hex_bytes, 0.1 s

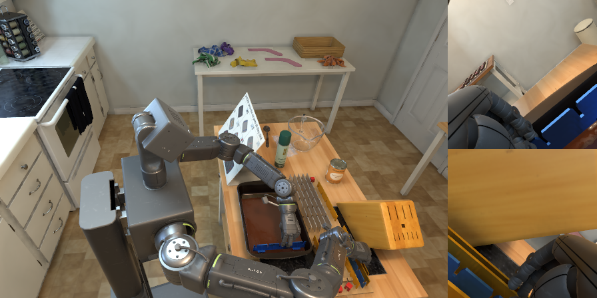R 497 921 512, 20 98 3, 97 -21 10, 5, tips 12 31 104, 20 49 105, 5 48 105, -8 34 56, -18 33 50. L 249 919 565, 0 97 -23, -11 23 97, 0, tips 13 -35 103, 20 -44 105, 5 -44 105, -9 -36 47, -19 -35 43. Base. Camera 1894, 2 64 77, 100 -3 0

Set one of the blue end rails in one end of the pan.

800800800800800800EFA800800800800800800800800800800800800800800800800800800800800800FFF800800800800800800800800800800800800800800800800800800
